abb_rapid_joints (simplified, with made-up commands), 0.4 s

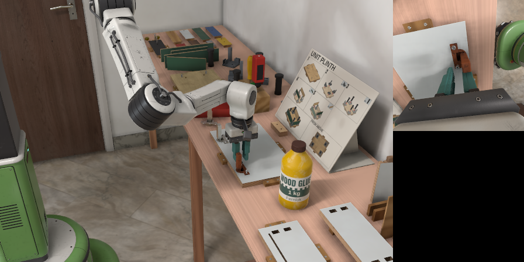R joints 90 61 -121 118 49 -81 -50, 666 -177 35, -1 0 -100, -100 -1 1, 22. Torso joints 553. Camera 204 -1327 864, 23 83 -51, 96 -28 -3
MoveAbsJ [89.8,60.9,-121.4,118.4,49.4,-80.6,-50.0], v10, fine, tool0;
g_MoveTo 22.3;
Set_torso [553.1];

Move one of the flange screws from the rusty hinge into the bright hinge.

MoveAbsJ [89.6,59.8,-122.6,116.4,47.9,-79.0,-50.5], v40, fine, tool0;
